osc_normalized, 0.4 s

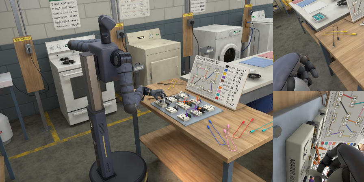R 388 -251 45, 18 -87 -45, 98 17 6, 0, tips 17 35 106, 19 55 109, 7 46 62, -10 44 56, -22 42 51. L 319 432 272, -6 -33 -94, -99 17 0, 13, tips 17 -27 106, 18 -67 108, 6 -44 74, -10 -40 66, -21 -39 60. Base. Camera -594 -1679 865, 42 82 -38, 87 -48 -8

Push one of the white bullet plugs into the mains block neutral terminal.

[-0.005, 0.007, -0.027, 0.000, 0.000, 0.000, 1.00, 0.000, 0.000, 0.000, 0.000, 0.000, 0.000, 0.000, 0.000, 0.000, 0.000, 0.000, 0.000, 0.000, 0.000, 0.000, 0.000, 0.000, 0.000, 0.000, 0.000, 0.000, 0.72, 0.000, 0.000, 0.000, 0.000, 0.000, 0.000, 0.000, 0.000, 0.000, 0.000, 0.000, 0.000, 0.000, 0.000, 0.000, 0.000, 0.000, 0.000]
